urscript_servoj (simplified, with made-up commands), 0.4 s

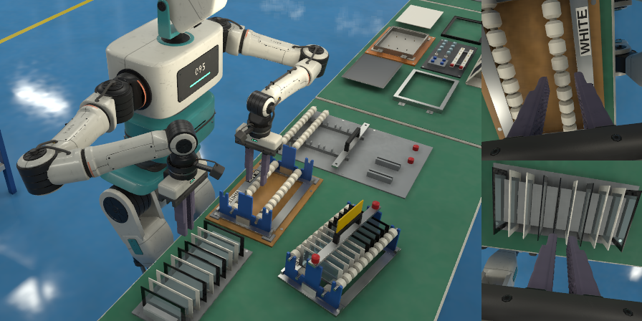R joints 89 82 -76 125 -83 101 -136, 340 -355 174, 0 0 -100, 0 -100 0, 15. L joints 81 20 -92 117 80 -89 7, 325 29 59, 0 0 -100, -100 0 0, 37. Torso joints 351. Base. Camera 937 -1163 1116, -39 70 -60, 86 51 3
right: servoj([1.5482, 1.4278, -1.3199, 2.1833, -1.4420, 1.7572, -2.3732])
right: rq_move(225)
left: servoj([1.4208, 0.3537, -1.6076, 2.0497, 1.4048, -1.5554, 0.1298])
left: rq_move(181)
set_torso([0.351])
set_base([0.000, 0.000, 0.0000])

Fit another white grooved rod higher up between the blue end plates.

right: servoj([1.5487, 1.4267, -1.3196, 2.1837, -1.4417, 1.7580, -2.3717])
left: servoj([1.5476, 0.4594, -1.4462, 2.1326, 1.6157, -1.6780, 0.1036])
set_base([0.000, 0.000, 0.0001])
